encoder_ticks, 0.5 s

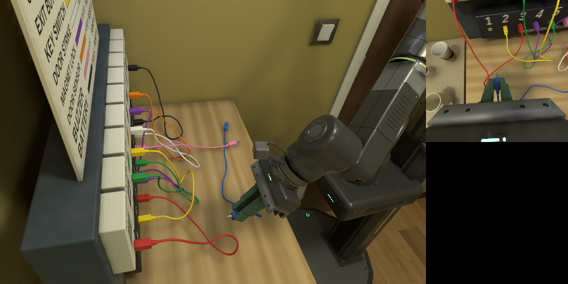R joints -34 24 103 -45 33 75, 558 178 129, 58 -7 -81, -12 -99 0, 13. Torso joints 475. Camera 746 486 643, -26 -69 -68, -96 29 7
1661,2319,3218,1540,2424,2898,13,475

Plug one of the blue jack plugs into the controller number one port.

1758,2486,2972,1673,2415,2659,0,475
